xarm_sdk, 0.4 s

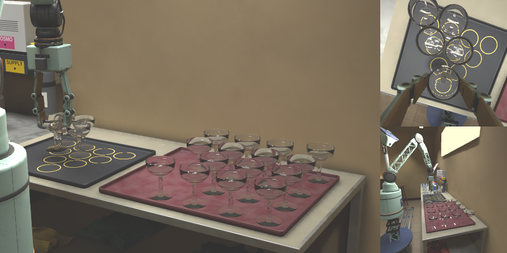R 596 188 936, -1 -3 -100, 7 -100 3, 83. Base. Camera -1003 -1030 1459, 88 40 -27, 42 -91 1
arm.set_servo_cartesian([596.0, 187.6, 936.3, 178.5, 0.5, 4.2])
arm.set_gripper_position(402)
base.move(0.0, 0.0, 0.0)

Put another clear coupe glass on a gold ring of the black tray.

arm.set_servo_cartesian([615.1, 210.1, 921.1, 179.9, 0.2, 3.3])
arm.set_gripper_position(362)
base.move(0.0, -0.1, 0.0)
